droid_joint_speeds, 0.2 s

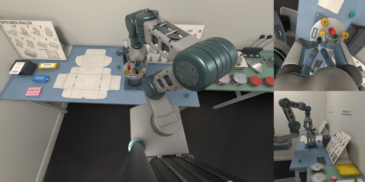R joints -16 -12 -28 137 1 71 58, 388 134 246, 0 0 -100, 86 -51 1, 17, tips 0 -17 155, 18 0 156, 0 19 157, -17 0 156. Torso joints 586. Base. Camera -1 159 754, 40 -2 -92, -6 -100 0

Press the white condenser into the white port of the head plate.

[0.02, 0.03, 0.23, -0.92, 0.06, 0.69, -0.11, 0.88, 0.000, -0.011, 0.002, 0.009, 0.000, 0.002, 0.000, 0.005, 0.000, -0.005, 0.000, 0.000, 0.000, 0.000, 0.000, 0.00]
